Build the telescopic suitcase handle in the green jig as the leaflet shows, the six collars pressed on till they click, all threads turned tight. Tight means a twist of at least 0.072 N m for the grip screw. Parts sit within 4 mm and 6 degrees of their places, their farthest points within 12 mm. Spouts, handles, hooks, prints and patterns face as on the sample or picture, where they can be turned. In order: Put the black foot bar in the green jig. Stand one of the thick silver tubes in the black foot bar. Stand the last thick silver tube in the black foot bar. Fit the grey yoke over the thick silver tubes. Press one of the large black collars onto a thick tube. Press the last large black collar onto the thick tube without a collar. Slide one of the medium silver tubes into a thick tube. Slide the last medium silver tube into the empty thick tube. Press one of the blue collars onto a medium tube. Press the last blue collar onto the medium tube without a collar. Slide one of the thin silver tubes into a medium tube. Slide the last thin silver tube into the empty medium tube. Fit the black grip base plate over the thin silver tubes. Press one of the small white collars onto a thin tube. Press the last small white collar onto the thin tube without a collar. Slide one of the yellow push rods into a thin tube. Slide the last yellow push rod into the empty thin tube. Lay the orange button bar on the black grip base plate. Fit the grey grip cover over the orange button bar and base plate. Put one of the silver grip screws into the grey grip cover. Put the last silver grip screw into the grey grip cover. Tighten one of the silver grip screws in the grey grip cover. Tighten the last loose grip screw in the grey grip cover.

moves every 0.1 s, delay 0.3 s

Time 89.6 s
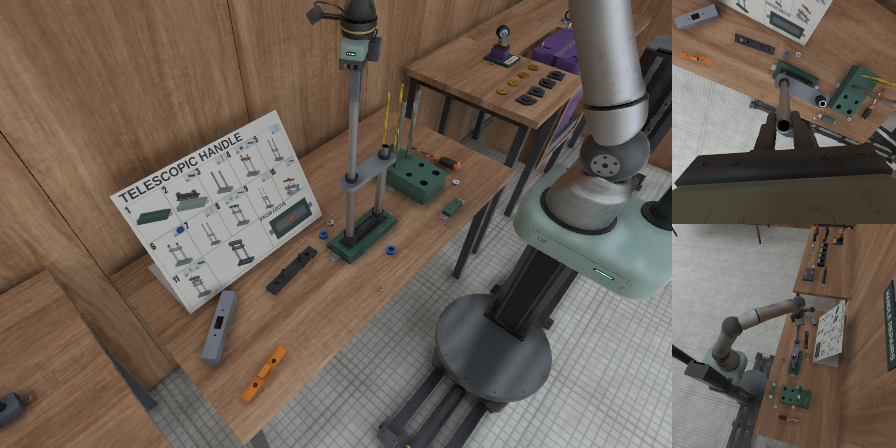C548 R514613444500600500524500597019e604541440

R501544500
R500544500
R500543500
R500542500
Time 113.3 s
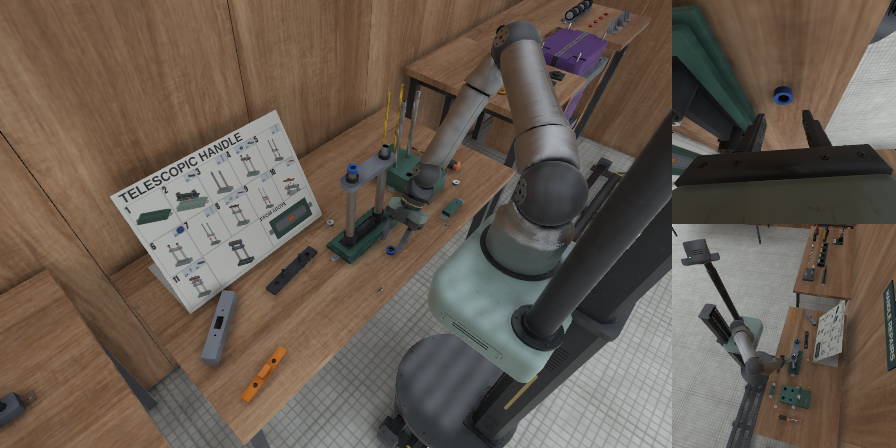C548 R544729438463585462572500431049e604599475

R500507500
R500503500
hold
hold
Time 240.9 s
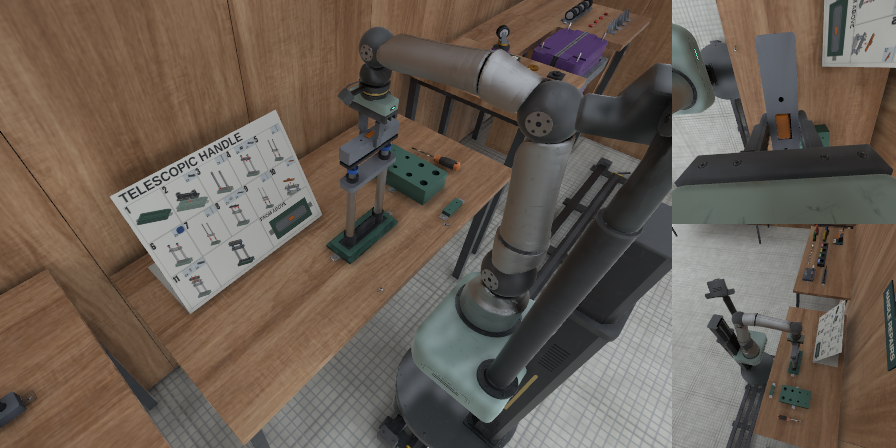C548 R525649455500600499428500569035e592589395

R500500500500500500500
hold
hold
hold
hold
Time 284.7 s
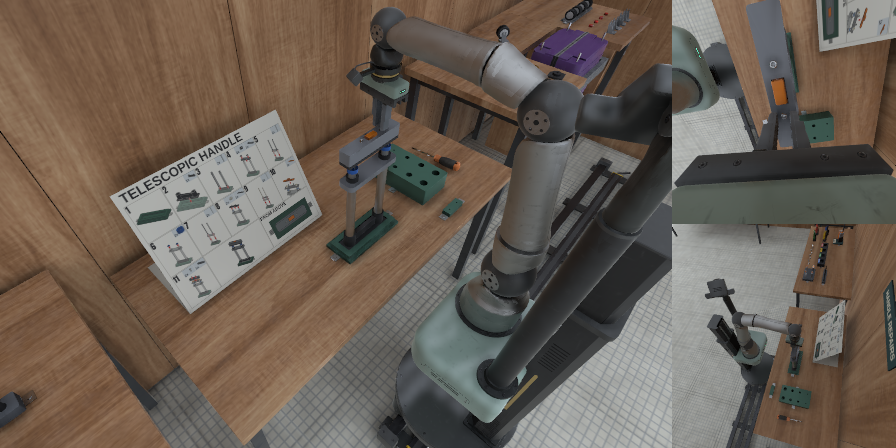C548 R531641462501600500428501569016e592589396

R500506500500488500500
hold
R500500500
R500500500500500500500
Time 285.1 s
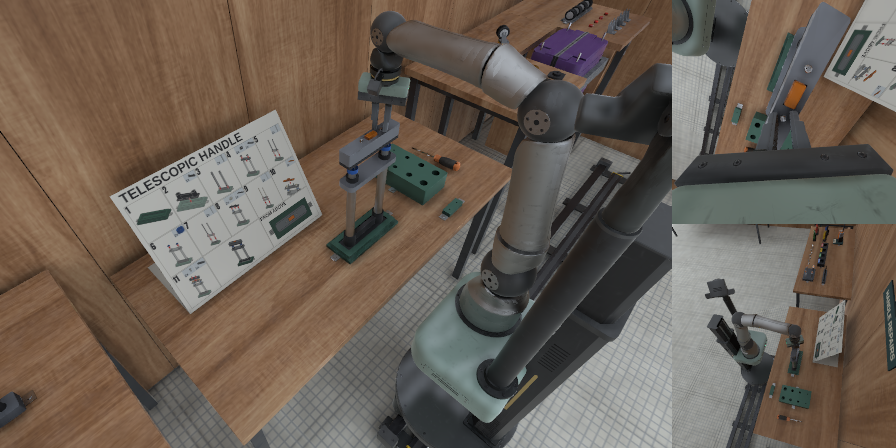C548 R531643462500600500403500524016e592589396

R500500500500500500484
hold
hold
hold
R500500500500504500500
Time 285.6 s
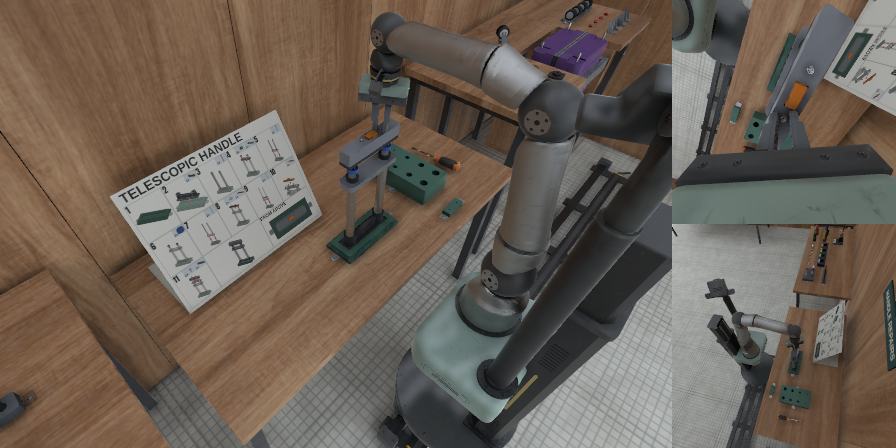C548 R531643462500600500403500523008e592589395

R500500500500522500500
R500500500500541500500
R500500500500550500500
R500500500500552500500
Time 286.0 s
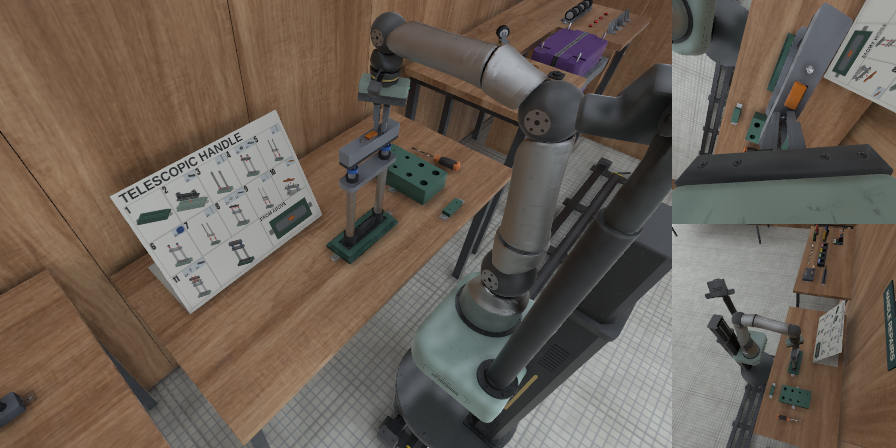C548 R531643462500600500407500537008e592589395

R500500500500553500500
R500500500500553500500
R500500500500552500500
R500500500500552500500
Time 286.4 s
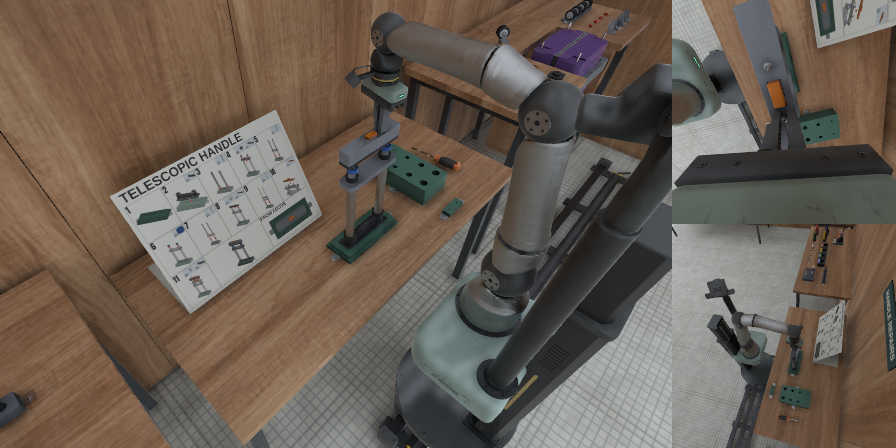C548 R531643462500600500451500587008e592589395

R500500500500553500500
R500500500500553500500
R500500500499552500500
R500500500499552500500
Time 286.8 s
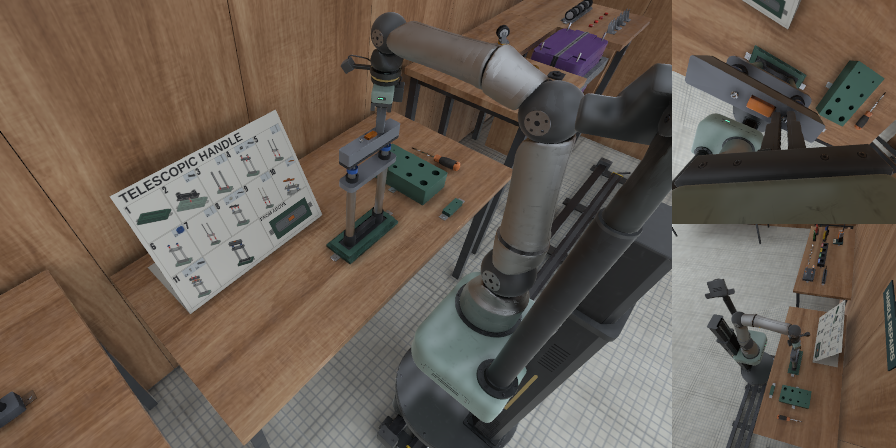C548 R531643462500600500528500596008e592589395

R500500500500552500500
R500500500500552500500
R500500500500552500500
R500500500500553500500
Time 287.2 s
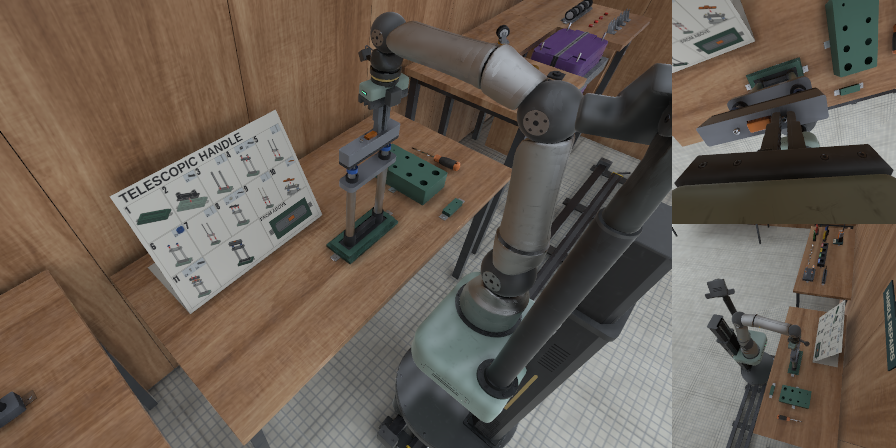C548 R531643462500600500588500548008e592589395

R500500500500553500500
R500500500500552500500
R500500500500552500500
R500500500500552500500
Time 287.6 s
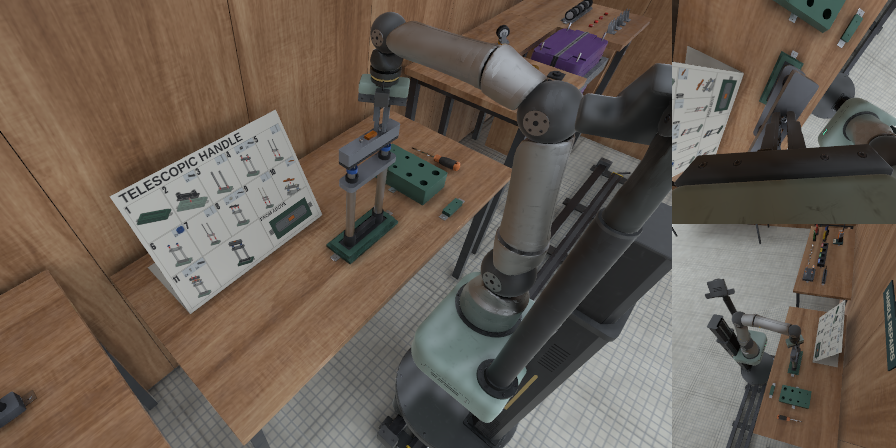C548 R531643462500600500592500461008e592589395

R500500500500552500500
R500500499500549500500
R500500499500531500500
hold
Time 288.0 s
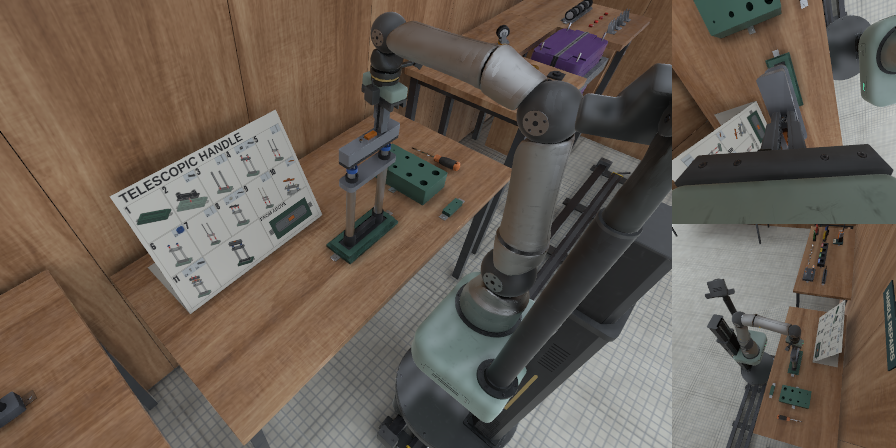C548 R531643462500600500538499407008e592589395

hold
R500500500500500500500
hold
R500500500500500500510
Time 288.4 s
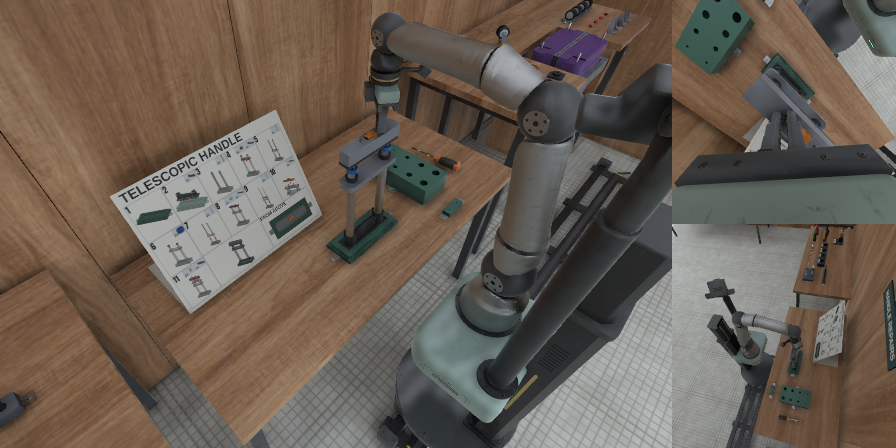C548 R531643462500600500511500401008e592589395

R500500500500500500508
hold
hold
R500499500500499500500
R500495500500492500500
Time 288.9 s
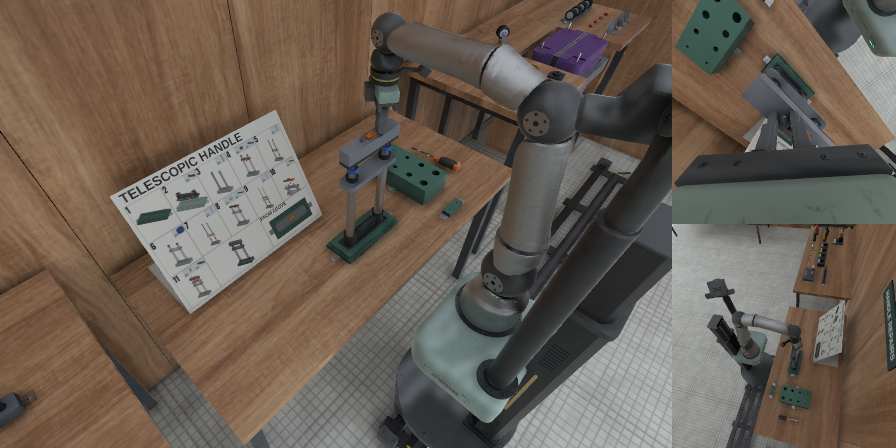C548 R531643462500600500511500401016e592589395

R500492500500482500500
R500494500500467500500
R500498500500453500500
R500500500500447500500
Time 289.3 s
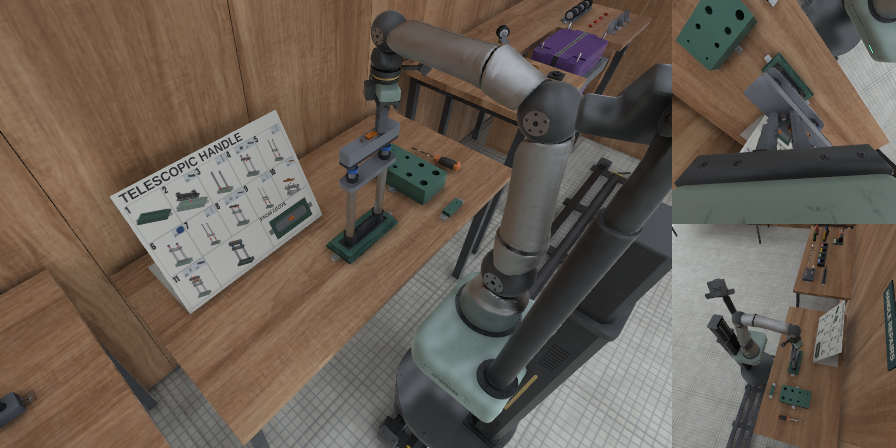C548 R531641462500600500524500403016e592589395

R500500500500447500500
R500500500500447500500
R500500500500446500500
R500500500500446500500
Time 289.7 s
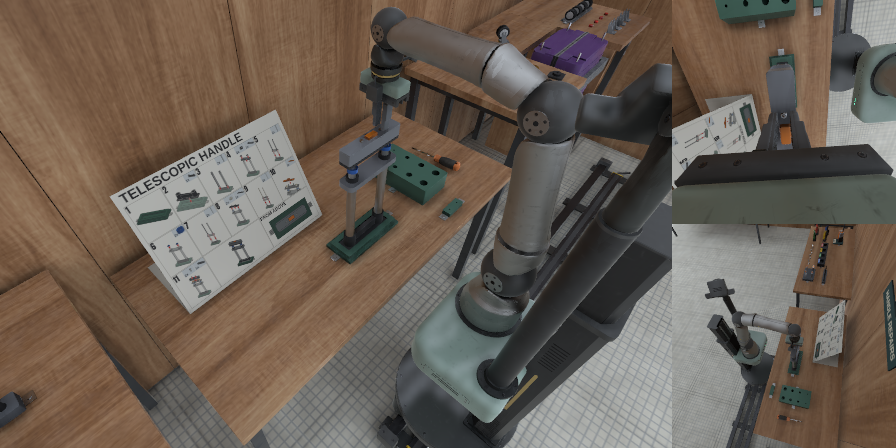C548 R531641462500600500578500438016e592589395

R500500501499446500500
R500500500499446500500
R500501500500446500500
R500500500500446500500
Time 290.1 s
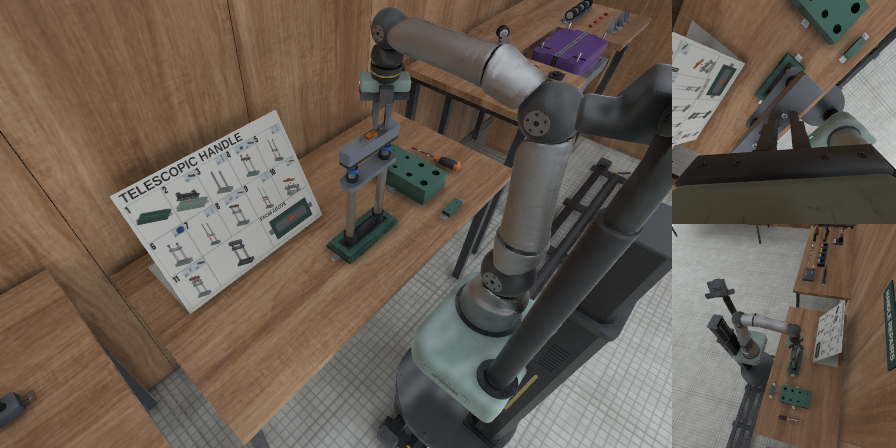C548 R531641462500600500599500514016e592589395

R500500500500446500500
R500500500500447500500
R500500500500447500500
R500500500500446500500
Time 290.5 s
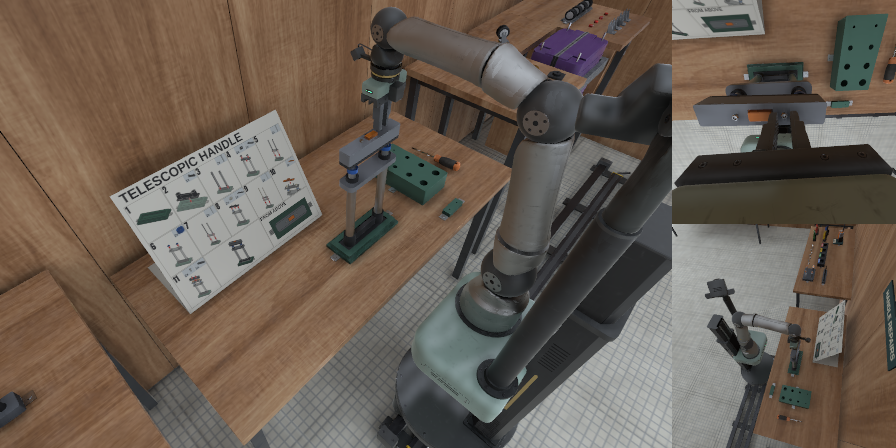C548 R531641462500600500558500582016e592589395

R500500500500446500500
R500500500500446500500
R500500500500446500500
R500500500500446500500
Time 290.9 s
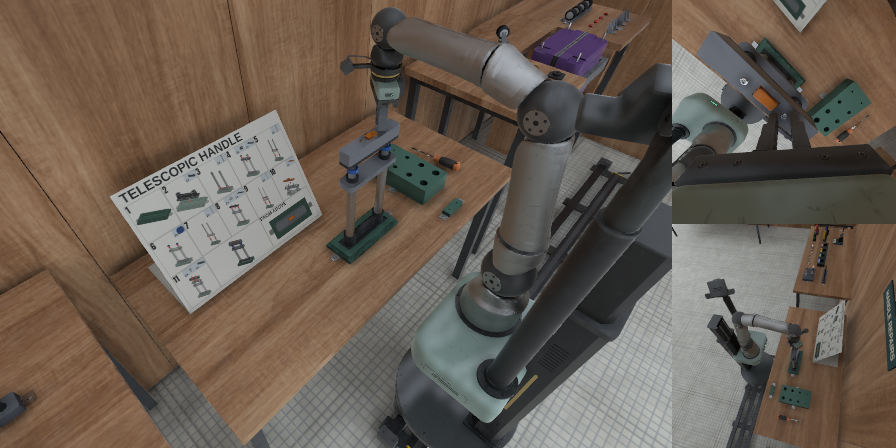C548 R531641462500600500470500596016e592589395

R500501500499449500500
R500505500499461500500
R500507500500475500500
R500505500500488500500
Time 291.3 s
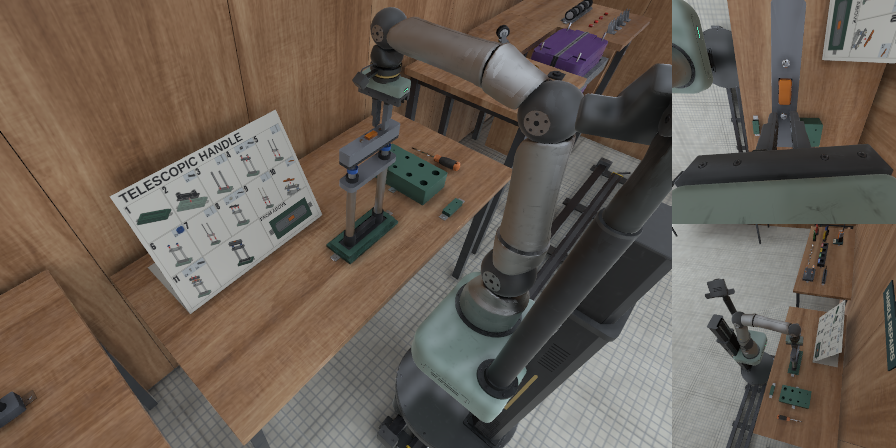C548 R531641462501600500411501545016e592589395

hold
hold
hold
R500500500500500500484
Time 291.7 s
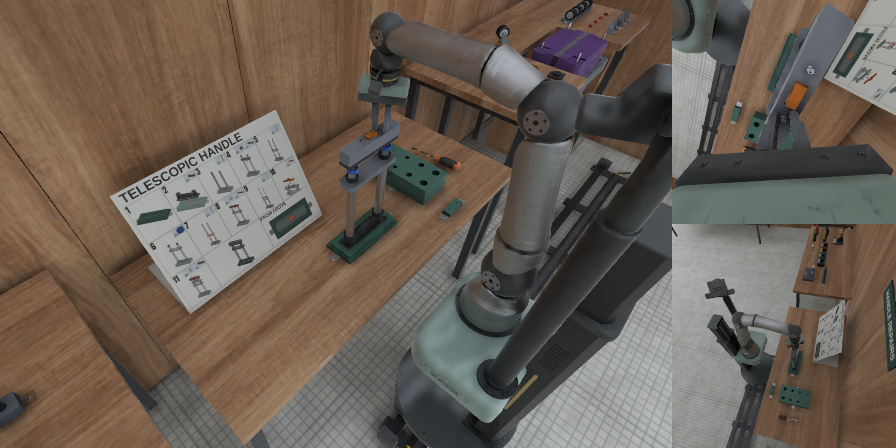C548 R531643462501600499403501523016e592589395

hold
hold
hold
R500500500500512500500
R500500500501533500500
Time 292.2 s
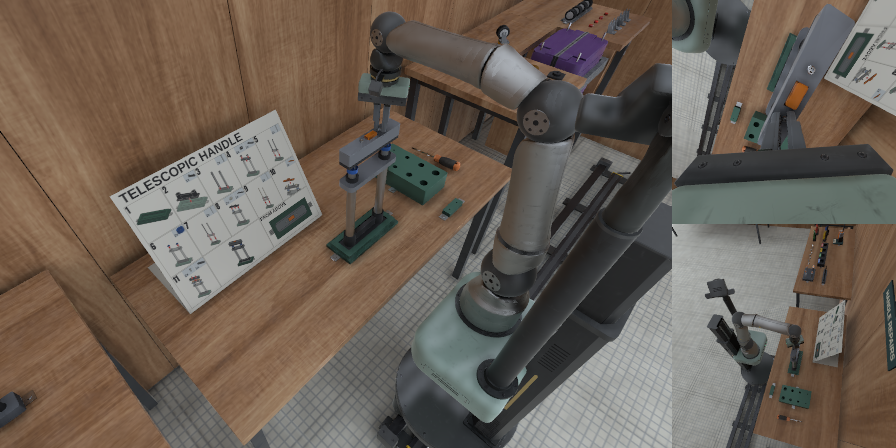C548 R531643462501600499403501523008e592589395

R500500500501547500500
R500500500500552500500
R500500500500552500500
R500500500500552500500
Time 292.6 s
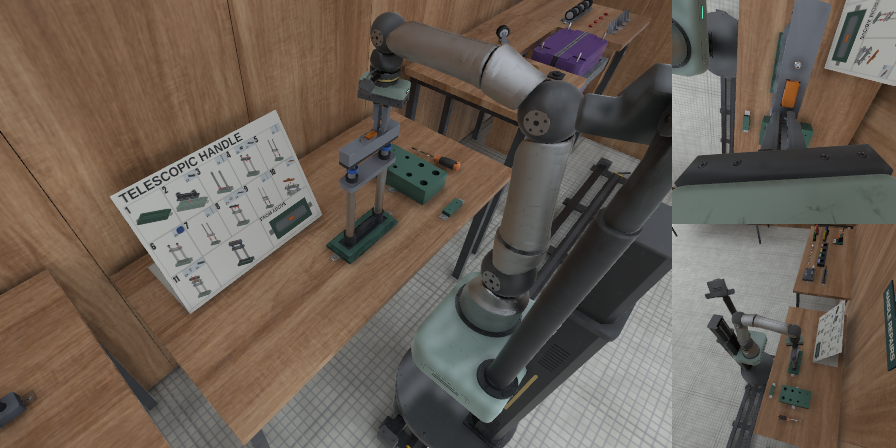C548 R531643462500600500415500553008e592589395

R500500500500553500500
R500500500500553500500
R500500500500552500500
R500500500500552500500
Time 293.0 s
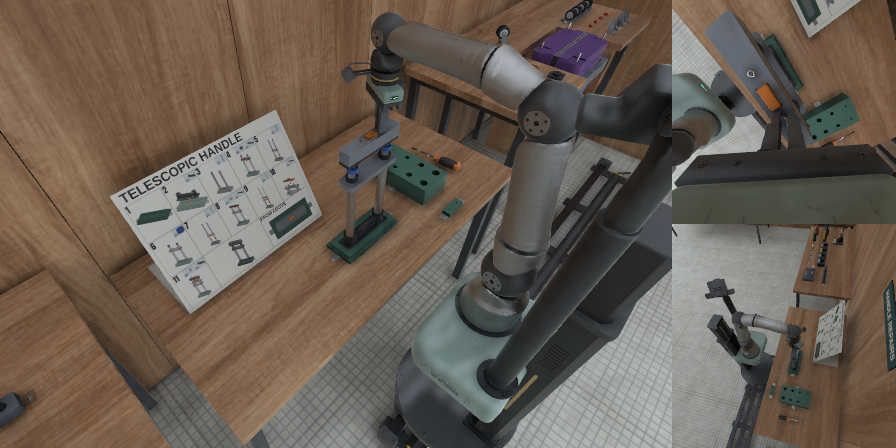C548 R531643462500600500488500599008e592589395

R500500500500552500500
R500500500500552500500
R500500500500553500500
R500500500500553500500
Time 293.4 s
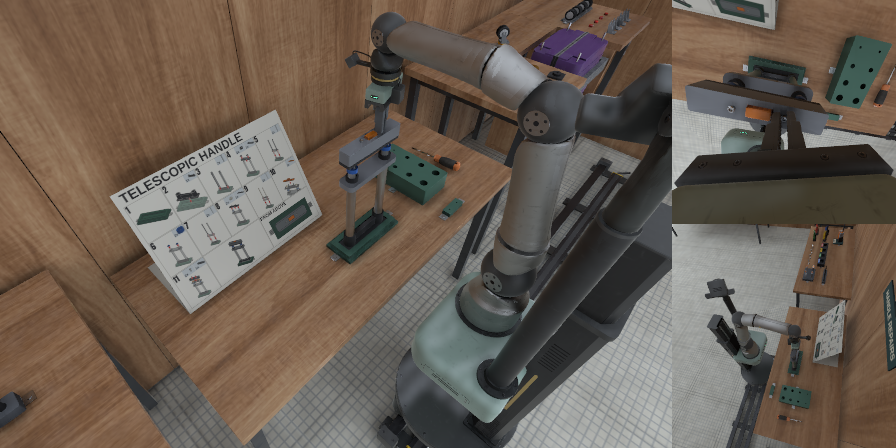C548 R531643462500600500562500578008e592589395

R500500500500552500500
R500500500500552500500
R500500500500552500500
R500500500500552500500
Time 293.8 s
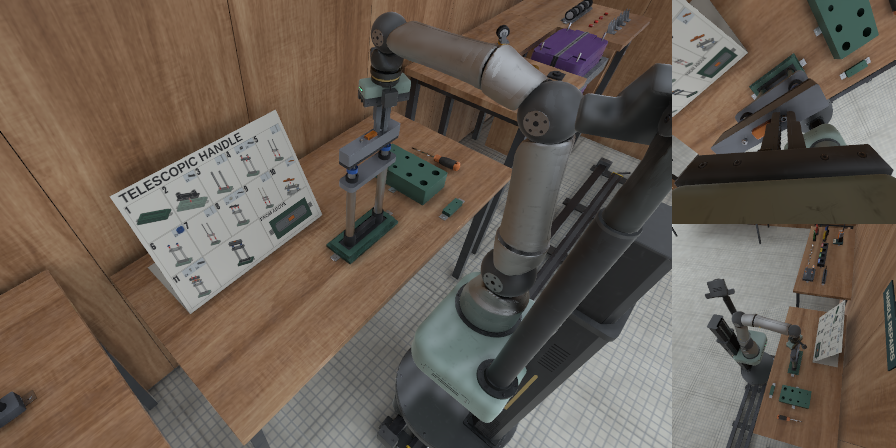C548 R531643462500600500598500520008e592589395

R500500500500553500500
R500500500500553500500
R500500500500552500500
R500500500500552500500
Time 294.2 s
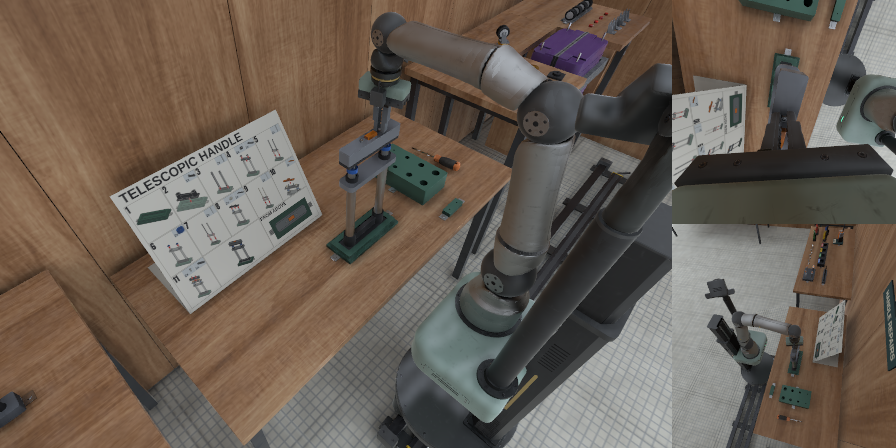C548 R531643462500600500583500444008e592589395

R500500500500541500500
R500500500500520500500
hold
hold
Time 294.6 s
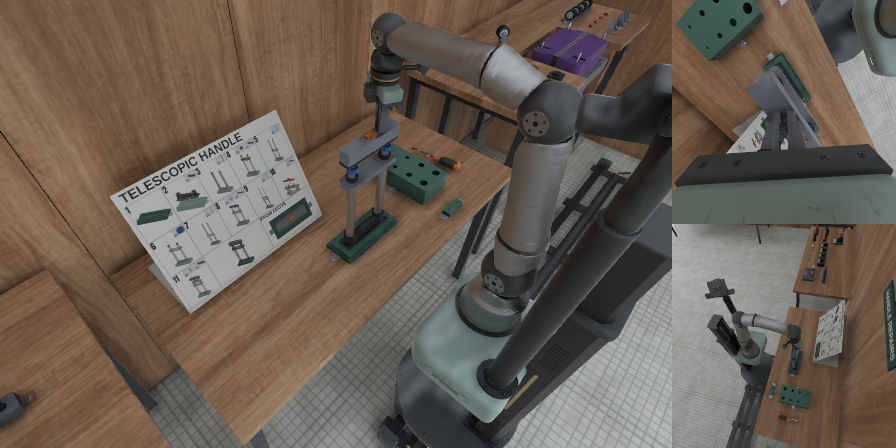C548 R531643462500600500521500402008e592589394

R500500500500500500510
R500500500500500500508
hold
hold
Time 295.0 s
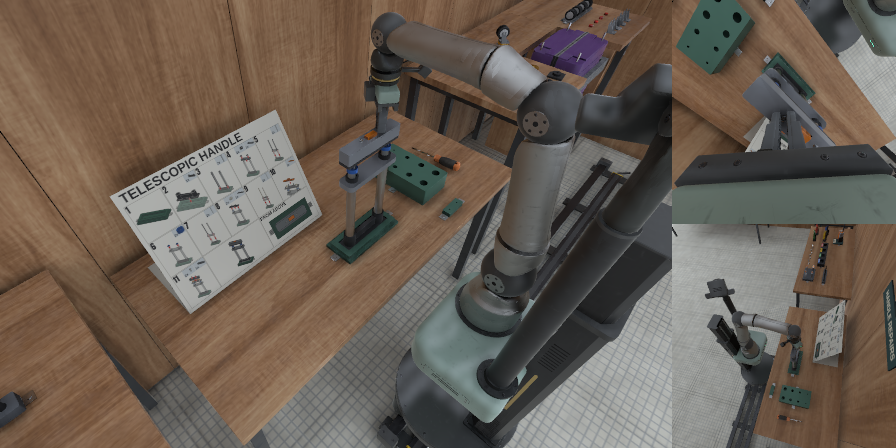C548 R531643462500600500511500401008e592589394

R500499500500498500500
R500495500500492500500
R499492500500483500500
R499494500500467500500
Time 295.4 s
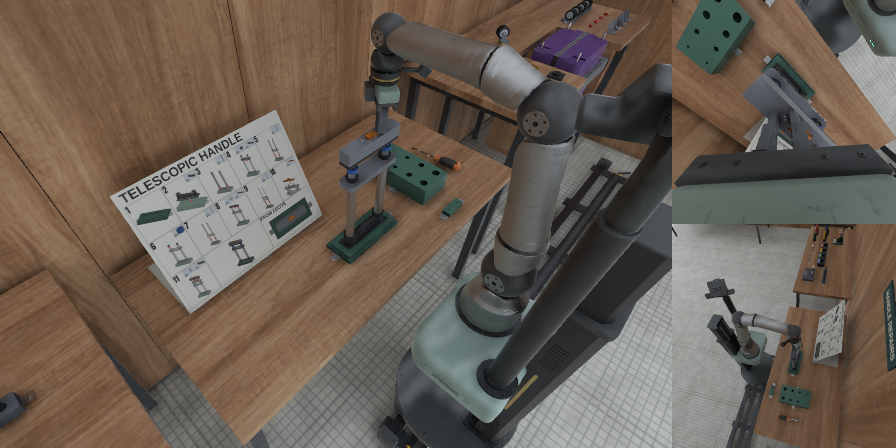C548 R531643462500600500511500401016e592589394

R500498500500453500500
R501500500500447500500
R500500500500446500500
R500500500500446500500
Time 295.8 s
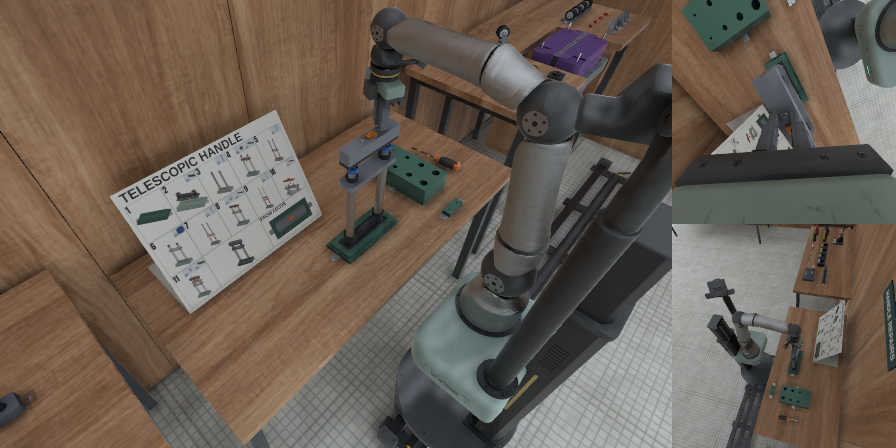C548 R531641462500600500556500417016e592589395

R500500500499447500500
R500500500499447500500
R500501500500446500500
R500500500500446500500
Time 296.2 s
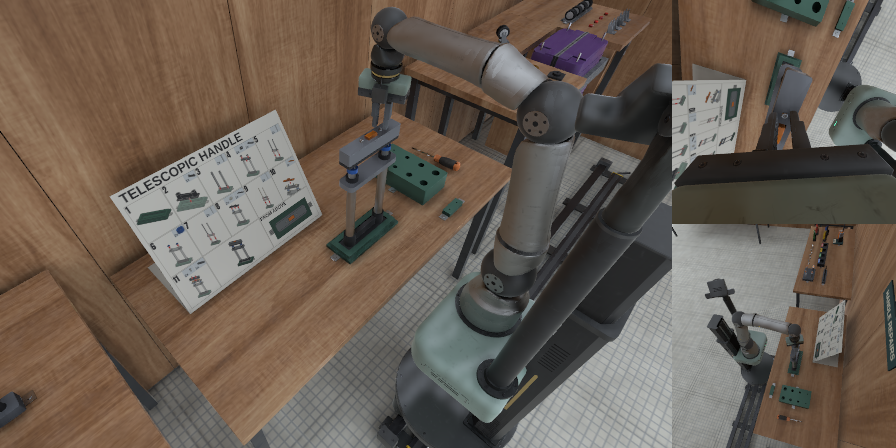C548 R531641462500600500596500474016e592589395

R500500500500446500500
R500500500500446500500
R500500499500446500500
R500500500500447500500
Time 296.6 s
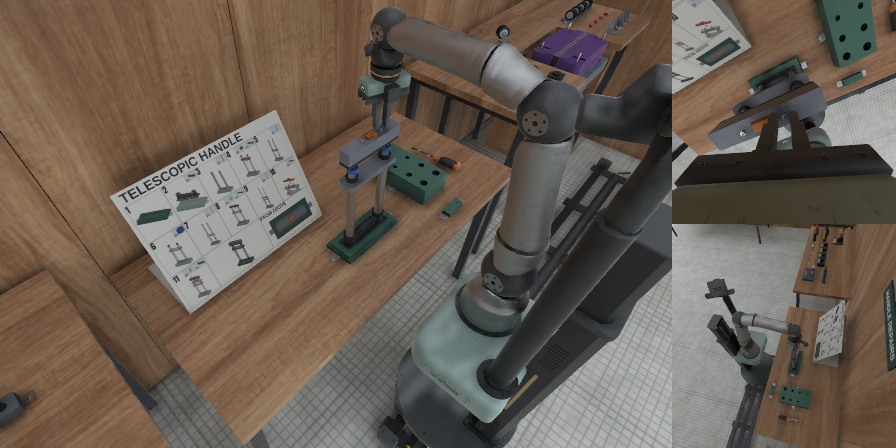C548 R531641462500600500585500552016e592589395

R500500500500446500500
R500500500500446500500
R500500500500446500500
R500500500500446500500
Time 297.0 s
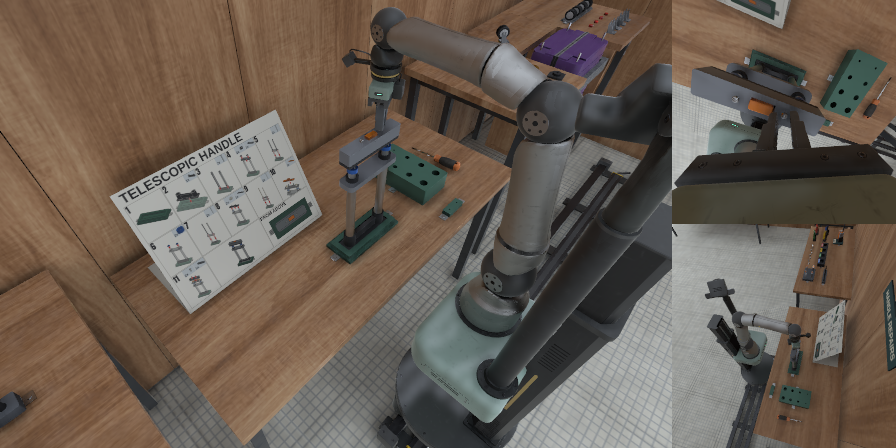C548 R531641462500600500521500598016e592589395

R500500500500446500500
R500500500500447500500
R500501500499449500500
R500504500499461500500
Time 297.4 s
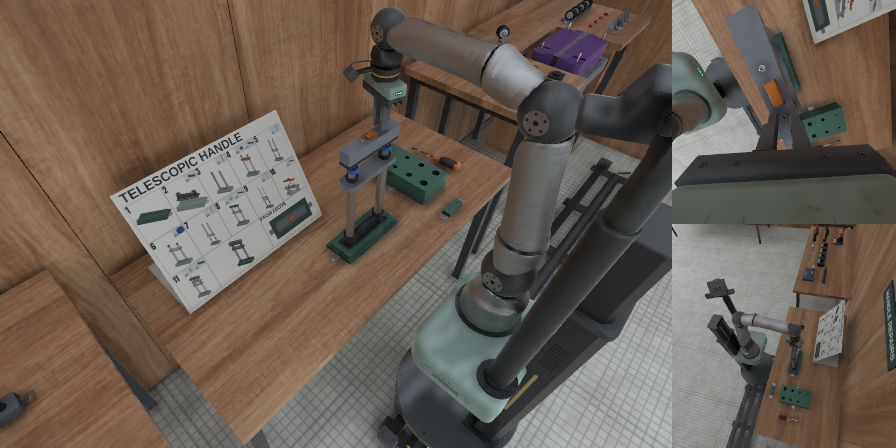C548 R531641462500600500443500582016e592589395

R500508500500475500500
R500506500500488500500
hold
hold
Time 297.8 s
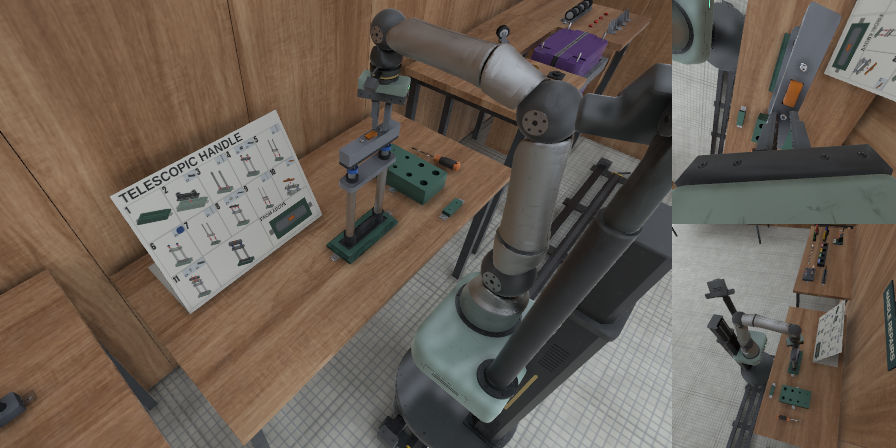C548 R531643462501600500404501527016e592589395

hold
R500500500500500501484
hold
hold
R500500500
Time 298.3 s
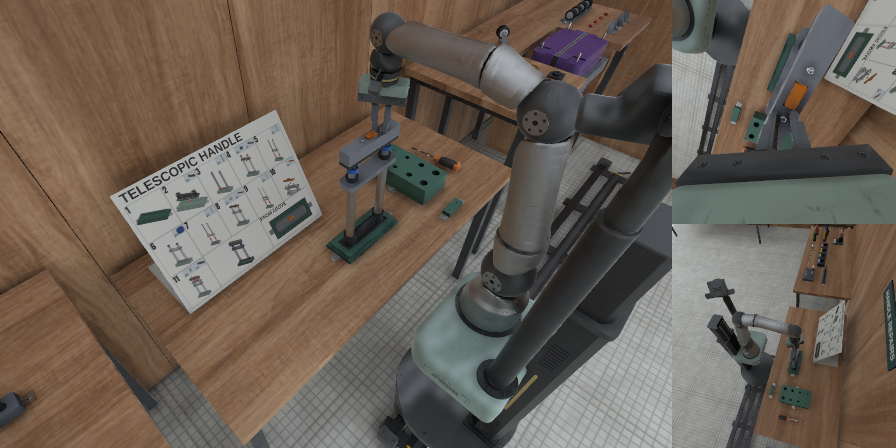C548 R531643462501600499403501524016e592589395

R500500500500512499500
R500500500500533499500
R500500500501547500500
R500500500501551500500
